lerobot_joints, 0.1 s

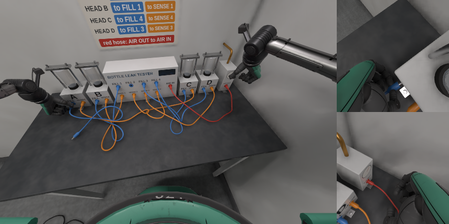R joints 86 57 -80 97 54 -91 121, 576 -318 1021, 27 24 -93, 24 -95 -17, 13, tips 17 27 106, 17 67 107, 7 43 74, -10 41 66, -21 39 60. L joints 81 73 -98 71 91 -56 96, 518 516 875, 28 -56 -78, -4 -82 57, 1, tips 18 -36 105, 19 -58 108, 6 -46 62, -10 -44 56, -22 -42 51. Torso joints 300. Base. Head 0 47. Camera 109 1 1350, 63 0 -78, 0 -100 0
{"right_j1.pos": 85.8, "right_j2.pos": 57.1, "right_j3.pos": -80.4, "right_j4.pos": 96.6, "right_j5.pos": 54.3, "right_j6.pos": -90.6, "right_j7.pos": 121.3, "right_grip.pos": 14, "right_thumb_x.pos": 17.2, "right_thumb_y.pos": 27.2, "right_thumb_z.pos": 106.1, "right_index_x.pos": 17.3, "right_index_y.pos": 67.0, "right_index_z.pos": 107.3, "right_middle_x.pos": 6.7, "right_middle_y.pos": 43.4, "right_middle_z.pos": 74.2, "right_ring_x.pos": -9.8, "right_ring_y.pos": 40.5, "right_ring_z.pos": 66.0, "right_little_x.pos": -21.4, "right_little_y.pos": 39.0, "right_little_z.pos": 59.7, "left_j1.pos": 81.5, "left_j2.pos": 73.3, "left_j3.pos": -97.7, "left_j4.pos": 70.9, "left_j5.pos": 90.7, "left_j6.pos": -55.9, "left_j7.pos": 96.1, "left_grip.pos": 1, "left_thumb_x.pos": 17.5, "left_thumb_y.pos": -36.1, "left_thumb_z.pos": 105.4, "left_index_x.pos": 18.6, "left_index_y.pos": -58.0, "left_index_z.pos": 107.7, "left_middle_x.pos": 6.5, "left_middle_y.pos": -45.7, "left_middle_z.pos": 62.5, "left_ring_x.pos": -9.9, "left_ring_y.pos": -43.7, "left_ring_z.pos": 55.8, "left_little_x.pos": -22.1, "left_little_y.pos": -41.6, "left_little_z.pos": 50.7, "t1.pos": 300.5, "forward.pos": 0.0, "left.pos": 0.0, "turn_left.pos": 0.0, "pan.pos": 0.1, "tilt.pos": 47.0}

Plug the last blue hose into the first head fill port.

{"right_j1.pos": 85.8, "right_j2.pos": 57.1, "right_j3.pos": -80.5, "right_j4.pos": 96.4, "right_j5.pos": 54.3, "right_j6.pos": -90.5, "right_j7.pos": 121.2, "right_grip.pos": 13, "right_thumb_x.pos": 17.2, "right_thumb_y.pos": 27.2, "right_thumb_z.pos": 106.1, "right_index_x.pos": 16.9, "right_index_y.pos": 67.2, "right_index_z.pos": 107.1, "right_middle_x.pos": 6.7, "right_middle_y.pos": 43.4, "right_middle_z.pos": 74.4, "right_ring_x.pos": -9.8, "right_ring_y.pos": 40.5, "right_ring_z.pos": 66.0, "right_little_x.pos": -21.2, "right_little_y.pos": 39.1, "right_little_z.pos": 59.8, "left_j1.pos": 81.0, "left_j2.pos": 74.3, "left_j3.pos": -97.6, "left_j4.pos": 73.0, "left_j5.pos": 89.2, "left_j6.pos": -52.5, "left_j7.pos": 97.6, "left_grip.pos": 0, "left_thumb_x.pos": 20.6, "left_thumb_y.pos": -56.2, "left_thumb_z.pos": 92.9, "left_index_x.pos": 23.4, "left_index_y.pos": -37.5, "left_index_z.pos": 92.3, "left_middle_x.pos": 6.5, "left_middle_y.pos": -45.4, "left_middle_z.pos": 61.8, "left_ring_x.pos": -10.0, "left_ring_y.pos": -43.8, "left_ring_z.pos": 55.7, "left_little_x.pos": -21.5, "left_little_y.pos": -42.0, "left_little_z.pos": 50.4, "t1.pos": 300.5, "forward.pos": 0.0, "left.pos": 0.0, "turn_left.pos": 0.0, "pan.pos": 0.1, "tilt.pos": 47.0}
